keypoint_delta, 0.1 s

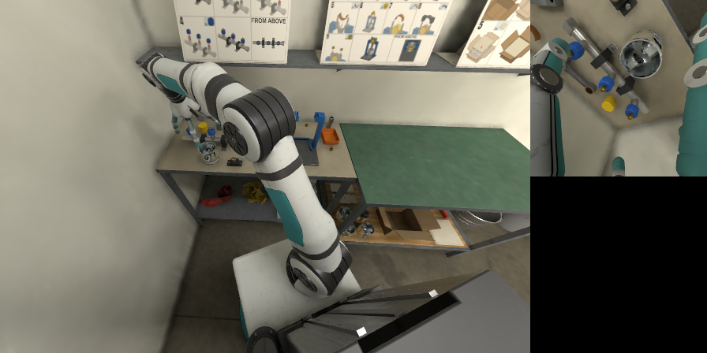R -284 447 631, 5 92 39, -99 0 13, 158, tips 0 -90 147, 111 -36 131, 53 73 147, -53 73 147, -113 -37 129. Base. Camera 684, 0 80 61, 100 0 0

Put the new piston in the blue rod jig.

R500521500t500500500i502499498m500500500l500500500
